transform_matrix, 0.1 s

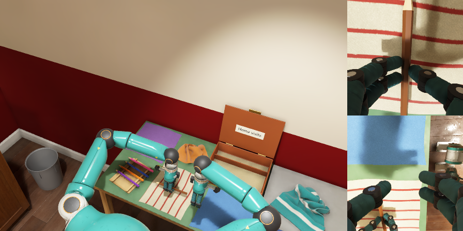R 410 -182 159, 0 0 -100, -100 0 0, 34, tips 0 -26 145, 12 25 147, -12 25 147. L 487 -8 43, 0 0 -100, 100 0 0, 6, tips 0 12 145, 12 -11 146, -12 -11 146. Base. Camera -341 -406 1336, 68 32 -66, 43 -90 0
right matrix: -0.002 -1.000 0.003 0.410 -1.000 0.002 -0.002 -0.182 0.002 -0.003 -1.000 0.159; gripper: 0.034; thumb: 0.000 -0.026 0.145; index: 0.012 0.025 0.147; middle: -0.012 0.025 0.147
left matrix: 0.002 1.000 0.003 0.487 1.000 -0.002 -0.003 -0.008 -0.003 0.003 -1.000 0.043; gripper: 0.006; thumb: 0.000 0.012 0.145; index: 0.012 -0.011 0.146; middle: -0.012 -0.011 0.146
base: 0.000 0.000 0.000

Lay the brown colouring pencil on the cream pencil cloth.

right matrix: -0.002 -1.000 0.004 0.410 -1.000 0.002 -0.001 -0.181 0.001 -0.004 -1.000 0.159; thumb: 0.000 -0.026 0.146
left matrix: 0.003 1.000 0.006 0.487 1.000 -0.003 -0.006 -0.009 -0.006 0.006 -1.000 0.032; gripper: 0.000; thumb: 0.000 0.005 0.141; index: 0.012 -0.006 0.144; middle: -0.012 -0.005 0.144
